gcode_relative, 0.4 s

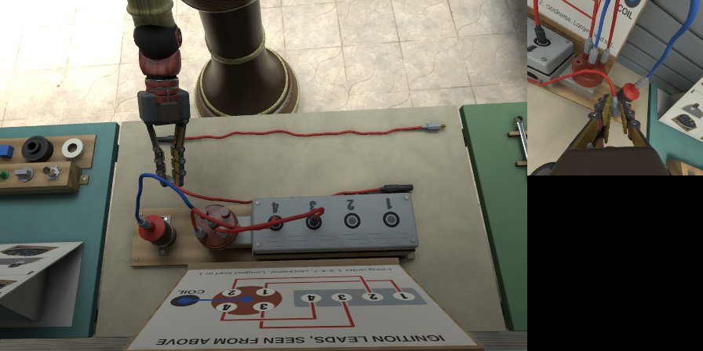R 726 -287 156, 70 -28 -66, 4 -90 43, 17. Camera 1055 -133 882, -34 4 -94, 31 95 -7

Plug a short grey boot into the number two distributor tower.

G91 G1 X19.5 Y20.2 Z17.4 A6.4 B-13.8 C-5.7 S0.0
